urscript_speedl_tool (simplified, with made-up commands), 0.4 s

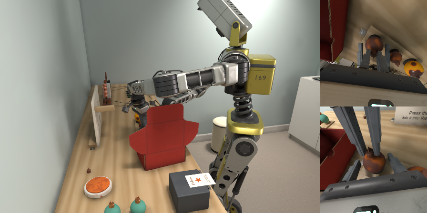R -81 537 1010, -60 53 -60, -71 0 70, 76. L -87 490 1007, 18 98 11, -53 0 85, 18. Base. Camera 585, 0 36 93, 100 1 0

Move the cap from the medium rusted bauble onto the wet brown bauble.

right: speedl(in_tool([0.000, 0.001, 0.000, 0.00, 0.00, 0.00]), a=5)
right: rq_move(144)
left: speedl(in_tool([-0.002, 0.000, -0.010, 0.00, 0.00, 0.00]), a=5)
left: rq_move(255)
set_base([0.000, 0.000, 0.000])
